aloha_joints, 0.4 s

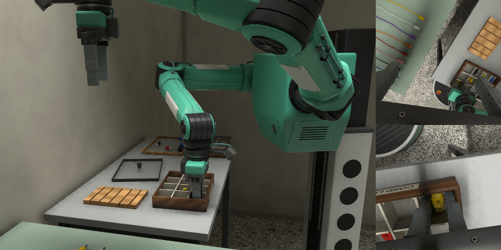R joints 94 -12 -106 91 -87 74 -61, 403 205 23, 0 0 -100, 29 96 0, 21. L joints 124 46 -103 79 111 -106 34, 623 343 374, 0 0 -100, 0 -100 0, 110. Torso joints 555. Camera 508 1000 419, -10 -97 -22, -99 10 -1
[2.161, 0.800, -1.793, 1.384, 1.936, -1.849, 0.590, 1.00, 1.635, -0.211, -1.844, 1.592, -1.513, 1.283, -1.057, 0.19, 0.555]

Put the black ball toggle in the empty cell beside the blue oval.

[2.161, 0.799, -1.793, 1.384, 1.936, -1.849, 0.590, 1.00, 1.685, -0.173, -1.791, 1.638, -1.472, 1.324, -1.065, 0.19, 0.555]
